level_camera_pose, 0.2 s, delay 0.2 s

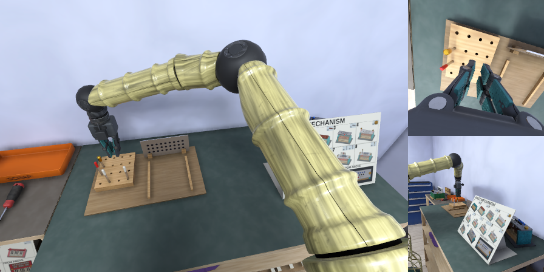R -360 549 550, 0 100 0, 99 0 17, 15. Base. Head -5 41. Camera 693, 0 65 76, 100 0 0
R410637388500600500599500517015 B500500500 E500500

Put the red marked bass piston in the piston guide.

R392638382500600500598500520015
